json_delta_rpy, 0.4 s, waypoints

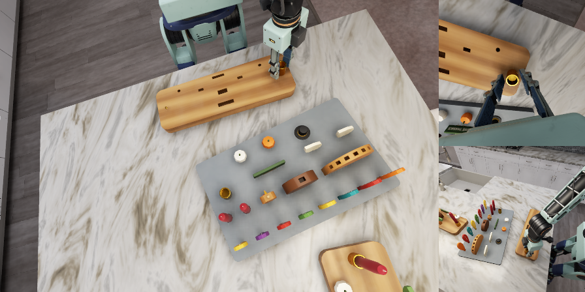R 378 225 68, 0 0 -100, -60 80 0, 43. Camera 811 76 700, -33 -11 -94, 16 97 -17

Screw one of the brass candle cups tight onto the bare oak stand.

{"arm": {"position": {"x": -0.2, "y": 0.4, "z": 0.1}, "rotation": {"roll": 0.0, "pitch": 0.0, "yaw": 4.0}}}
